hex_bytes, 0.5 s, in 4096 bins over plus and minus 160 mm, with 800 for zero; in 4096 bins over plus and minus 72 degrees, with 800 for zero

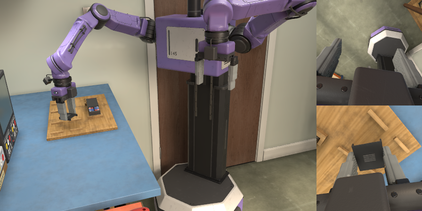R -378 461 1073, 0 100 -1, -33 -1 -95, 47. L 161 277 847, 0 100 0, -81 0 59, 94. Camera 526, -1 38 93, 100 4 0

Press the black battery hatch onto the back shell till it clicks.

9163617E977885BC40988800800800800800800000
